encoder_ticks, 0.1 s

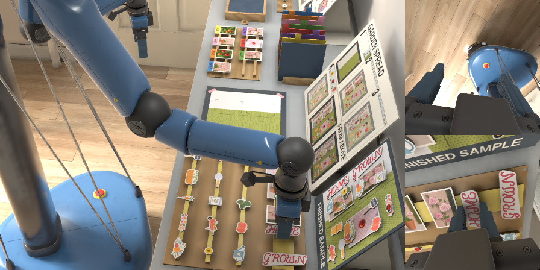R joints 36 28 68 0 -96 -16, 504 -527 37, 1 0 -100, -34 -94 0, 25. L joints 19 -19 125 0 -107 -19, 301 290 38, 0 0 -100, 0 -100 0, 94. Torso joints 651. Base. Camera 167 -1175 953, 17 72 -67, 97 -23 0
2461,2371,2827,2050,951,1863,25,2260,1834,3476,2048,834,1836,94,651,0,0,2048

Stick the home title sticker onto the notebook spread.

2419,2329,2913,2049,904,1904,17,2261,1834,3475,2048,835,1835,94,651,0,0,2048
